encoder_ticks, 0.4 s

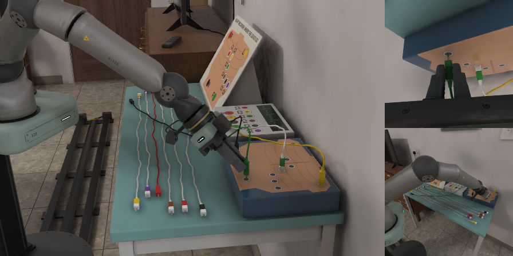R joints 29 56 35 79 -42 13 9, 803 -62 88, 68 13 -73, -19 98 0, 11. Torso joints 442. Base. Camera 1130 -918 567, -42 82 -39, 89 45 -3
2381,2680,2448,2944,1566,2199,2154,11,442,0,0,2048

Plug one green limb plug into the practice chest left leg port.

2373,2695,2433,2942,1563,2185,2157,0,442,0,0,2048
